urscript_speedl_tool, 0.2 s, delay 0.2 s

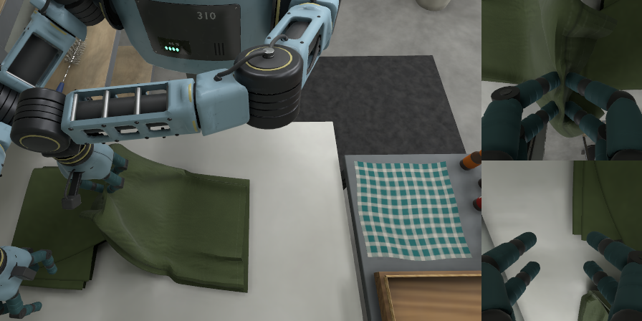R -402 639 21, -1 98 -18, 8 19 98, 50, tips 18 -33 131, 19 33 131, -19 33 131, -19 -33 131. L -267 572 214, -2 100 0, -100 -2 1, 0, tips 18 10 129, 19 -7 130, -19 -9 130, -19 9 130. Base. Camera 790, 0 91 41, 100 0 0

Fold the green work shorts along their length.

speedl(in_tool([0.000, 0.000, 0.000, 0.00, 0.00, 0.00]), a=5) # right
rq_move(140) # right
set_thumb([0.000, 0.000, 0.000]) # right
set_index([0.000, 0.000, 0.000]) # right
set_middle([0.000, 0.000, 0.000]) # right
set_ring([0.000, 0.000, 0.000]) # right
speedl(in_tool([-0.001, -0.069, -0.008, -0.07, 0.01, 0.04]), a=5) # left
rq_move(255) # left
set_thumb([0.000, 0.000, 0.000]) # left
set_index([0.000, 0.000, 0.000]) # left
set_middle([0.000, 0.000, 0.000]) # left
set_ring([0.000, 0.000, 0.000]) # left
set_base([0.000, 0.000, 0.00])
